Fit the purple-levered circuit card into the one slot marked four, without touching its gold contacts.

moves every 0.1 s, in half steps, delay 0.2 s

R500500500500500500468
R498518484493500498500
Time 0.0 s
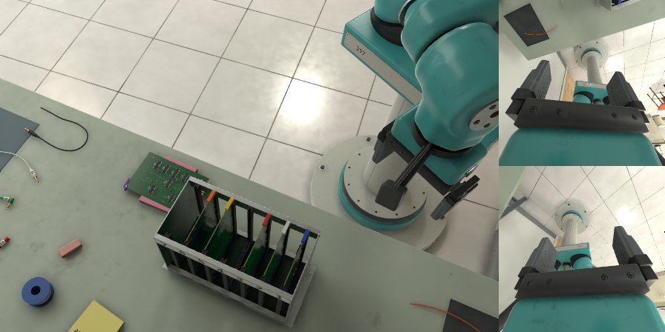C558 R488634440500600500439500579094 L556634329500600500439500579094

R492544459482502497500
R484570436472506496500
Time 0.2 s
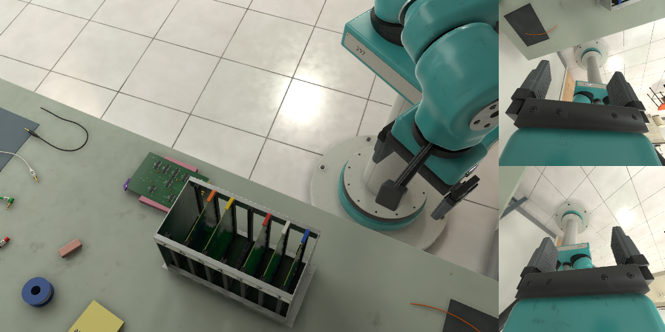C558 R488634440500600499439501579085 L556634329500600500439500579094

R480588421465510495500
R472598416462516496500
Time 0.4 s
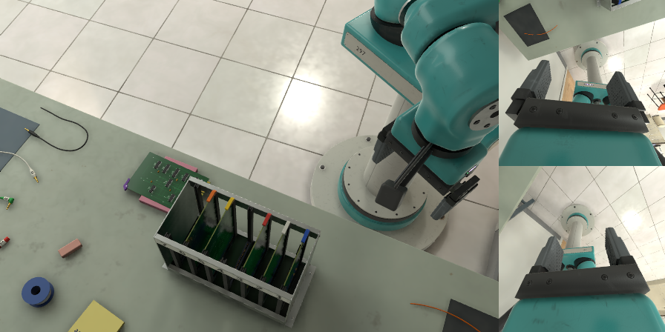C558 R487640434502600491440508580067 L556634329500600500439500579094

R466600418458520499500
R455600428459526501500
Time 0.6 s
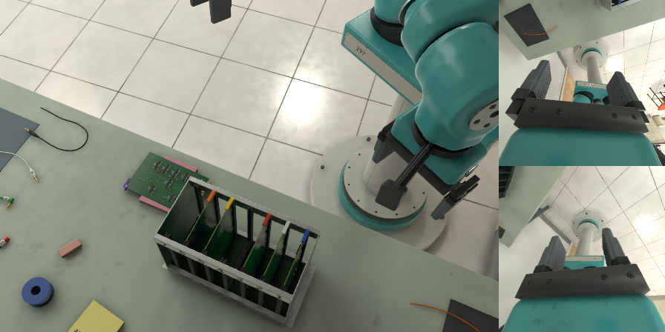C558 R485650425503598478444520580062 L556634329500600500439500579094

R446602434460532505500
R436602450461538509500
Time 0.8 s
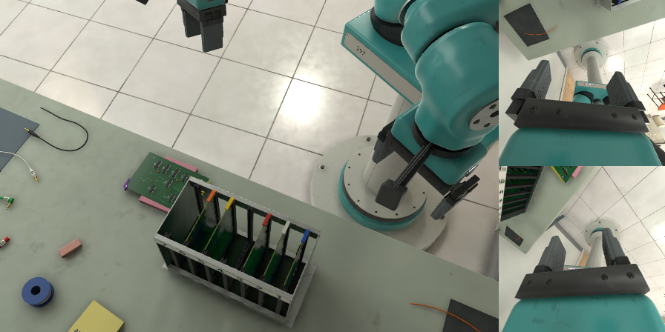C558 R481661416501593464450532581062 L556634330500600500439500579094

R426604461463544510500
R433588475470540511500
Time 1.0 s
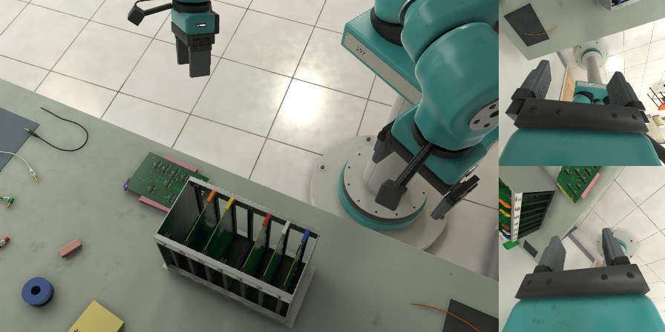C558 R475672410494587451460543581062 L556634330500600500439500579094

R449562489477530508500
R460542499484524509500
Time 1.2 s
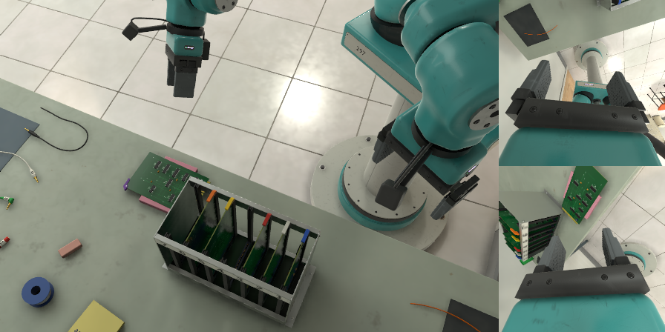C558 R467683406483580443471551581062 L556634329500600500439500579094

R464540498483522507500
R466540497483522507500
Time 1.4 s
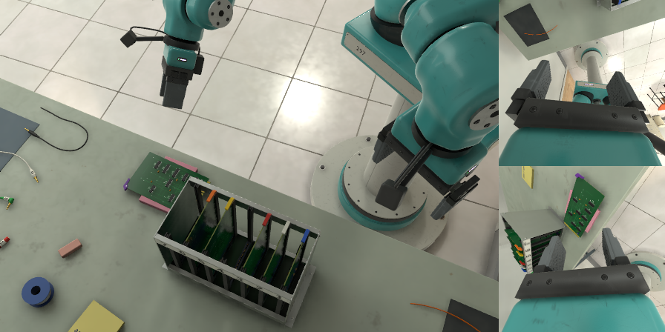C558 R462688405475575439478557579062 L556634330500600500439500579094

R456548498473526506500
R443558497459534508500
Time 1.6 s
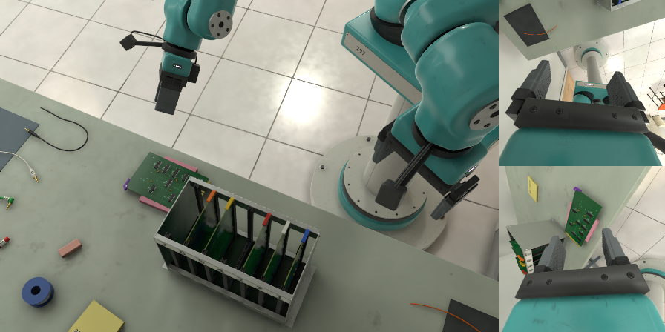C558 R458693405467571438483560578062 L556634329500600500439500579094

R452556493447532503500
R471544485439522497500
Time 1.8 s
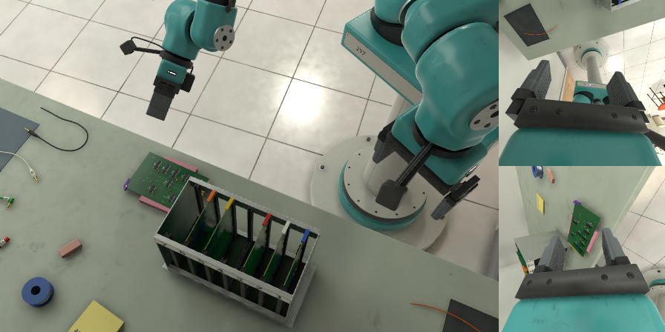C558 R452698405459563434490569572062 L556634329500600500439500579094

R492536479439510490500
R507534473444500485500
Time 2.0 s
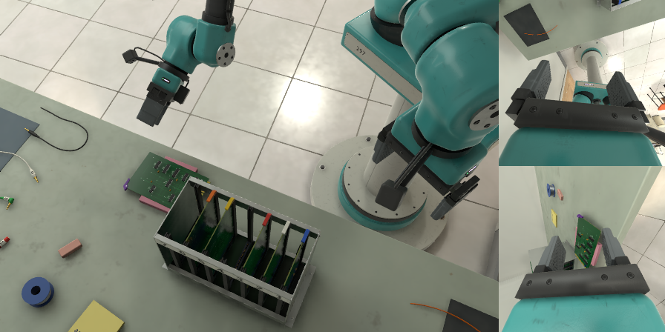C558 R448704404451548427497582557062 L556634330500600500439500579094

R514528475454496484500
R513522482465494487500
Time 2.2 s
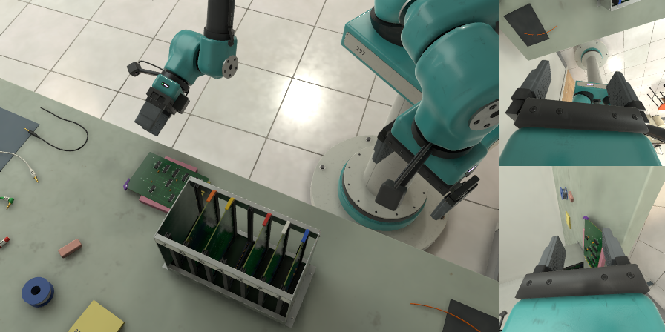C558 R447707402450537421500591542062 L556634329500600500439500579094

R509512489479494493500
hold
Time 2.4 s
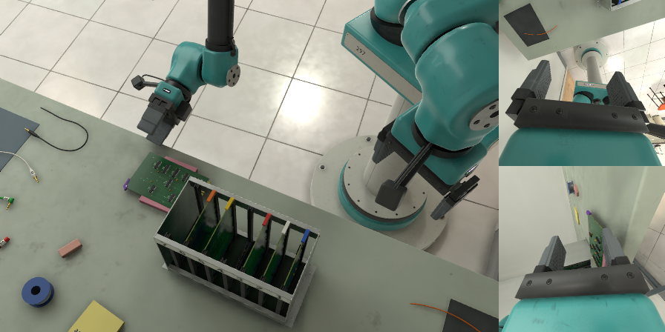C558 R449710399454523414507597523062 L556634329500600500439500579094

hold
hold
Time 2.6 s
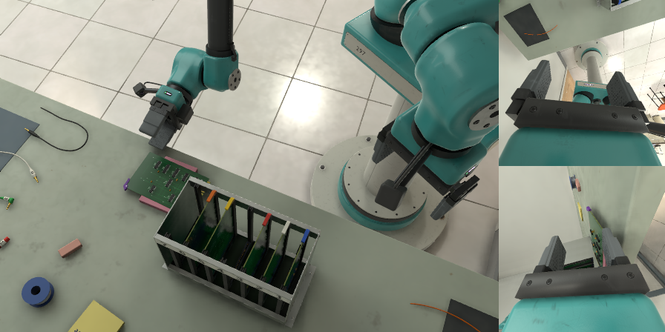C558 R450711398456519412508598517062 L556634330500600500439500579094

hold
R499502498
R498506494
R498506492
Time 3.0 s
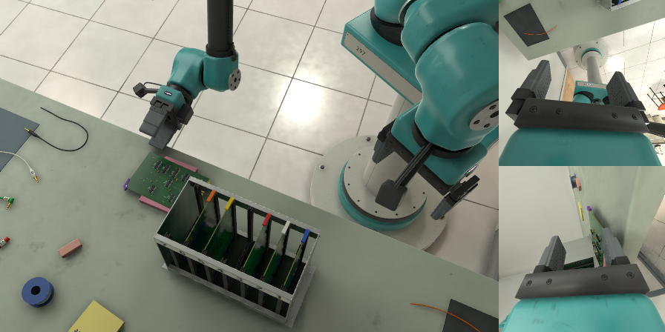C558 R449711398456519412508598517062 L556634329500600500439500579094

R498506492
R498506492
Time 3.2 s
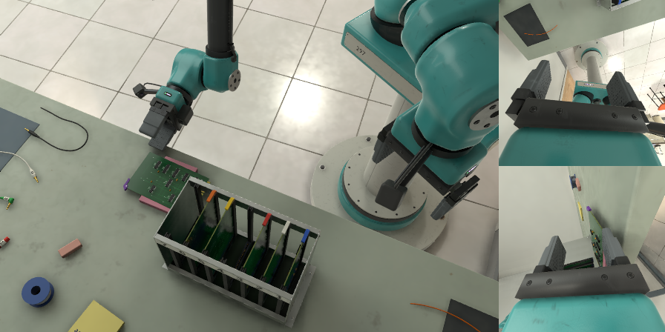C558 R449712397456519412508598517062 L556634329500600500439500579094

R498506492
R498508494
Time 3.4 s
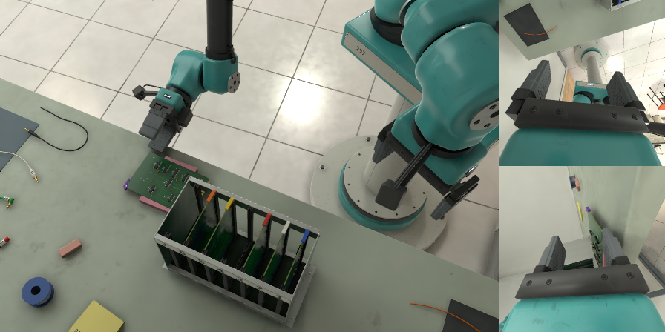C558 R449712396456519412508598517062 L556634330500600500439500579094

R499510498
R498508501
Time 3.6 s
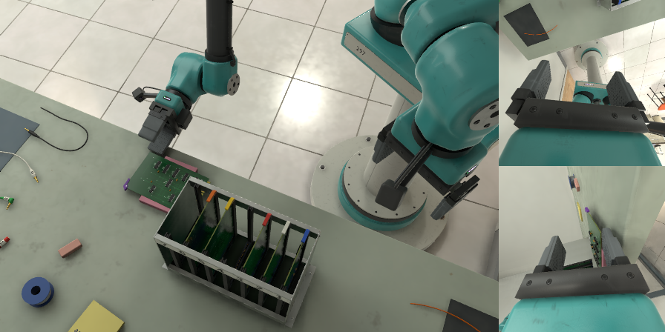C558 R449713395456519412508598517062 L556634329500600500439500579094

R500500500
hold
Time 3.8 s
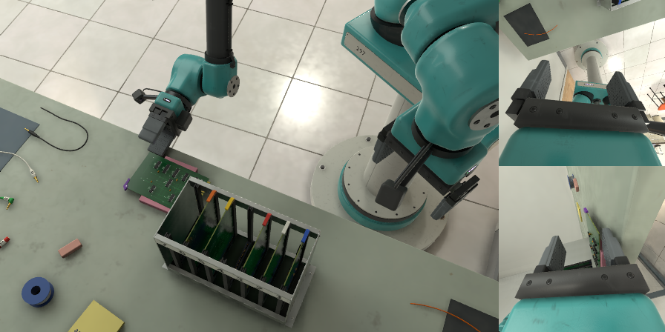C558 R449714395456519412508598517061 L556634330500600500439500579094

hold
hold
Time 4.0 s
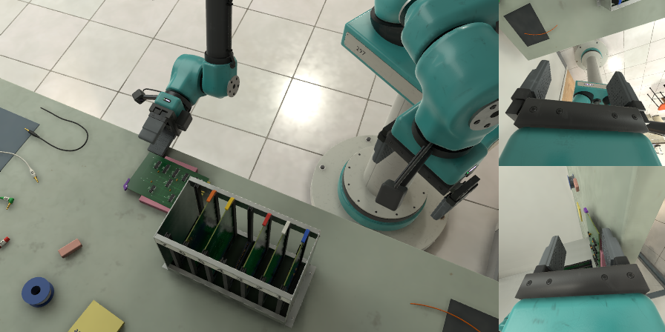C558 R449714395456519412508598517062 L556634329500600500439500579094

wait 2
R495502495500502500500
R491502490
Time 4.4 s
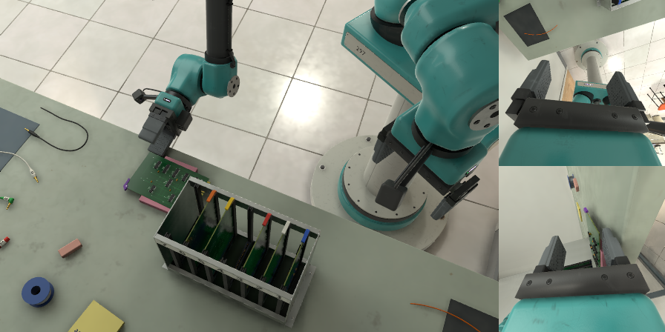C558 R449714395456519412508598517062 L556634329500600500439500579094

R490502486
R491502482500500500500
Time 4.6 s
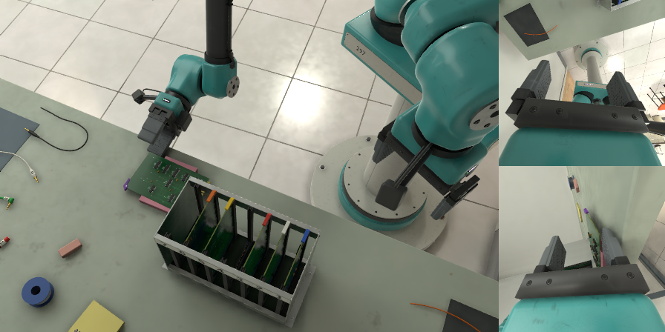C558 R448714395456519412509598517061 L556634330500600500439500579094

R493502483
R497502490502500499460
